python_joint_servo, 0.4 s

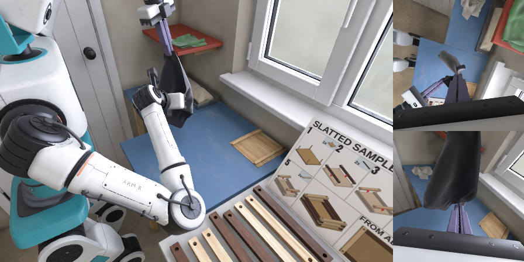R joints 48 34 -55 134 -146 76 26, 462 -2 992, 62 53 -58, 73 -66 19, 2. L joints 144 19 -122 87 -49 80 169, 484 98 1162, 21 0 -98, 88 44 19, 2. Torso joints 352. Base. Camera 147 -648 1452, 40 66 -63, 85 -52 -1
right.servo_j([0.840, 0.601, -0.960, 2.343, -2.554, 1.320, 0.453])
right.gripper.move(0.002)
left.servo_j([2.515, 0.328, -2.125, 1.510, -0.859, 1.403, 2.950])
left.gripper.move(0.002)
torso.move(0.352)
base.move(0.000, 0.000, 0.000)

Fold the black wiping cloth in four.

right.servo_j([1.005, 0.581, -0.970, 2.340, -2.364, 1.538, 0.364])
right.gripper.move(0.000)
left.servo_j([2.532, 0.384, -2.112, 1.623, -0.878, 1.383, 2.906])
left.gripper.move(0.000)
